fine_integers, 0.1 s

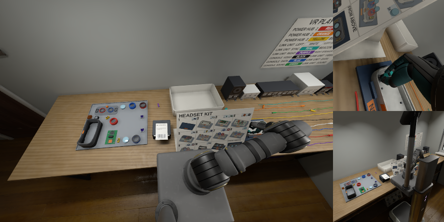R 289 -425 838, 0 0 -100, 83 55 0, 4, tips 13 28 104, 13 51 105, 6 38 54. Base. Head -5 55. Camera 11 151 1538, 57 -5 -82, -9 -100 0
28919,-42540,83778,14848,27669,15,400,1298,2778,10394,1329,5113,10515,551,3764,5378,0,0,0,-893,9598

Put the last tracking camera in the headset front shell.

28876,-42477,83137,14844,27668,10,0,1319,3342,10226,1402,4550,10344,549,3765,5393,-1,-10,0,-894,9596
